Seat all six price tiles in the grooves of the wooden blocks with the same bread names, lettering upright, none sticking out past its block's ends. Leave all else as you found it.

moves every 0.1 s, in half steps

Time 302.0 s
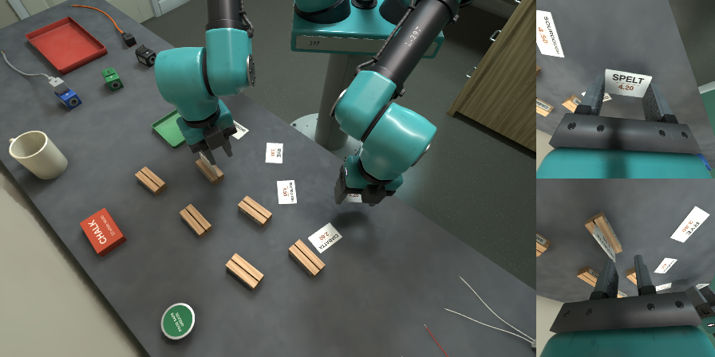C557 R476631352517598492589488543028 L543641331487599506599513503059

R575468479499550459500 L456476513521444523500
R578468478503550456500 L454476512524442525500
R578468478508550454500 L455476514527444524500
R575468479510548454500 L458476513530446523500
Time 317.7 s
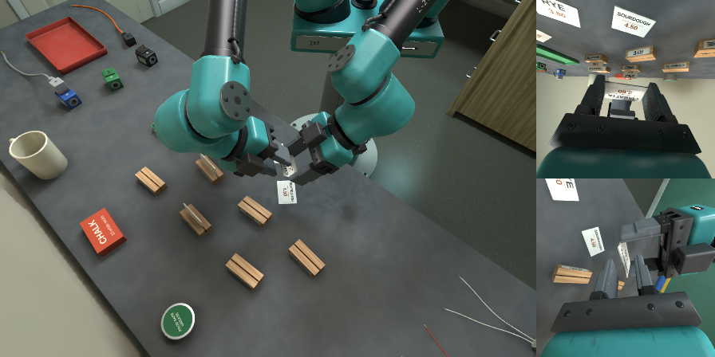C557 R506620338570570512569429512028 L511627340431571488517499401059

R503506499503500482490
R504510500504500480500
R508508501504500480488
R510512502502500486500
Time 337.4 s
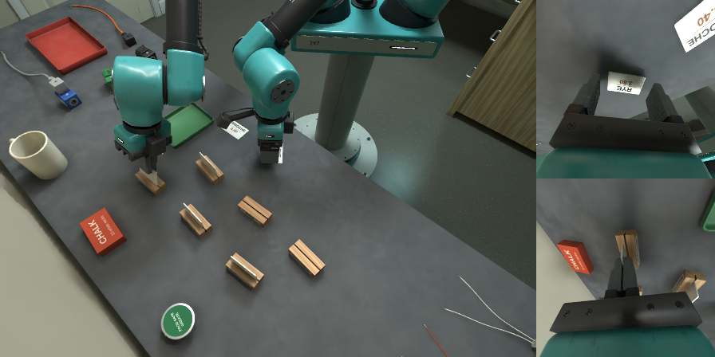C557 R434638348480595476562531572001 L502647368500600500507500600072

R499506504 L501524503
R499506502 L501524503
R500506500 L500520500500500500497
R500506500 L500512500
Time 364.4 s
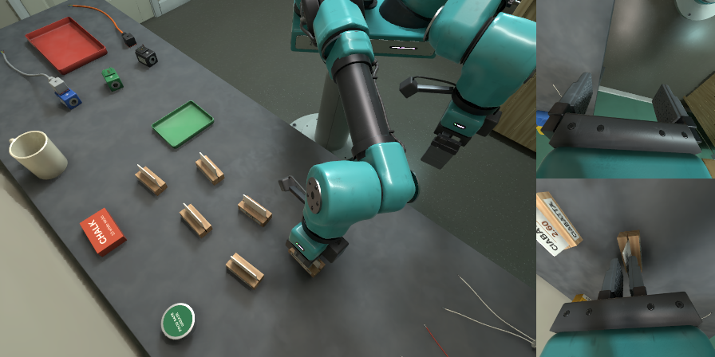C557 R517641299487598488574518565013 L582617345500600501558500581094

hold
hold
R501494503
R502484505
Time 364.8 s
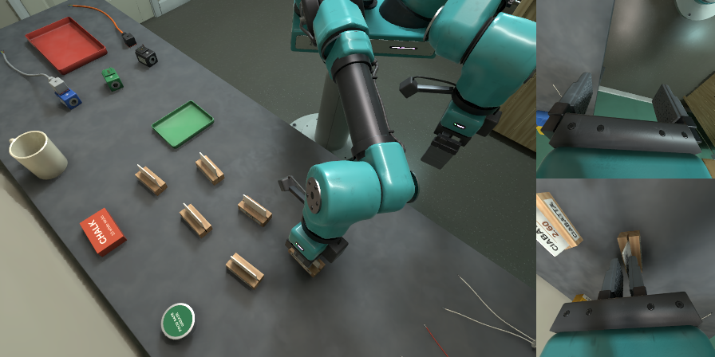C557 R517640300487598488574518565013 L582617345500600501558500581094

R504468506
R503454510500500500540
R501432513500500500540
R501420518501500498540
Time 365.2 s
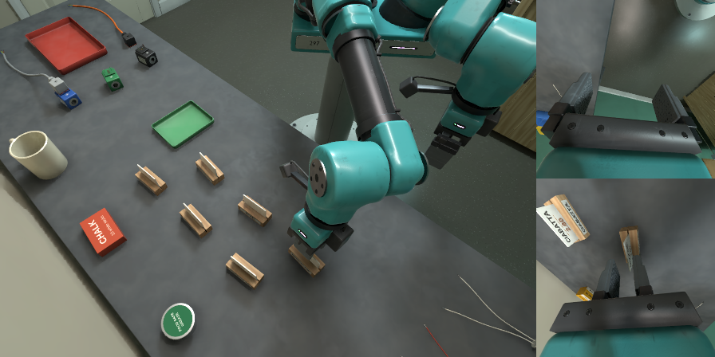C557 R518630302487598488574518565028 L582617345500600501558500581094

R501420518501500498540
R500432517500500500540
R501448513500500500540
R500468506501500498539
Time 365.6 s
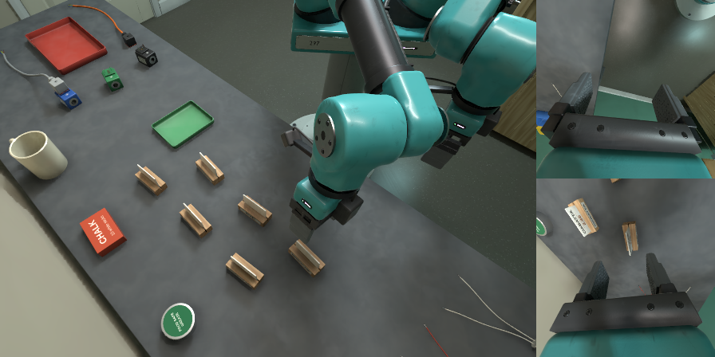C557 R518615305487598488574518565064 L582617346500600501558500581094

R499486502
hold
hold
R500500500
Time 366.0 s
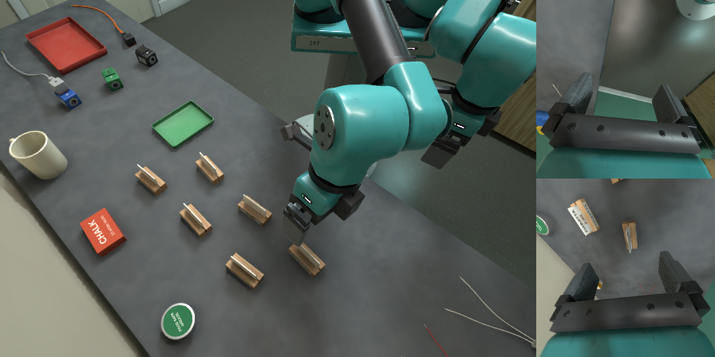C557 R518613306488599488574517565094 L582617345500600501558500581094

hold
hold
hold
hold
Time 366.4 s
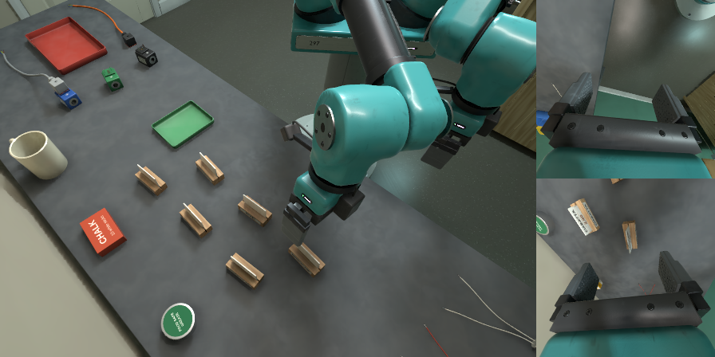C557 R518613306488599488574517565094 L582617345500600501558500581094

hold
hold
hold
hold
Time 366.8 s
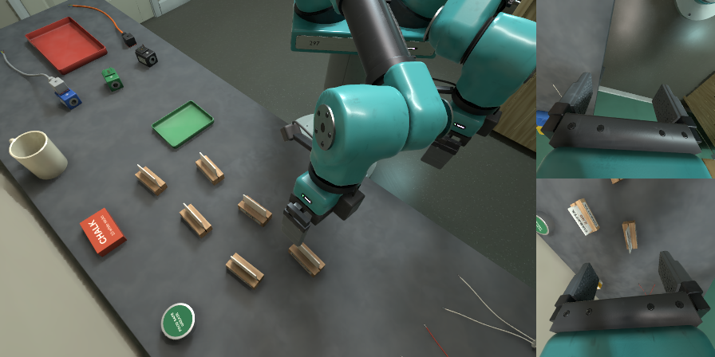C557 R518613306488599488574517565094 L582617345500600501558500581094

done
